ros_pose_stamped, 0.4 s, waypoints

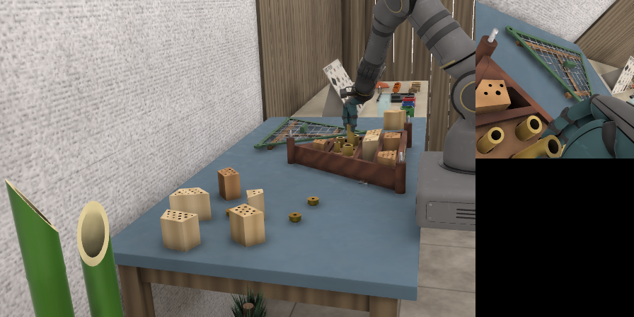R 378 -353 120, 2 1 -100, 50 -87 0, 14, tips 13 25 104, 20 53 105, 5 51 105. Base. Camera 159 1156 491, 35 -89 -28, -94 -35 -8
pose: {position: {x: 0.3782, y: -0.3532, z: 0.1197}, orientation: {x: -0.966, y: -0.259, z: -0.013, w: 0.002}}
gripper: {position: 0.0144}
thumb: {thumb_x: 0.0132, thumb_y: 0.0248, thumb_z: 0.1040}
index: {index_x: 0.0197, index_y: 0.0527, index_z: 0.1050}
middle: {middle_x: 0.0048, middle_y: 0.0509, middle_z: 0.1048}
base: {forward: 0.0000, left: 0.0000, turn_left: 0.000}

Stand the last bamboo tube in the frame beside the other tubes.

pose: {position: {x: 0.3781, y: -0.3539, z: 0.1070}, orientation: {x: -0.966, y: -0.259, z: -0.014, w: 0.002}}
gripper: {position: 0.0000}
thumb: {thumb_x: 0.0142, thumb_y: 0.0377, thumb_z: 0.1000}
index: {index_x: 0.0188, index_y: 0.0467, index_z: 0.1030}
middle: {middle_x: 0.0047, middle_y: 0.0445, middle_z: 0.1019}
base: {forward: 0.0000, left: -0.0001, turn_left: 0.000}
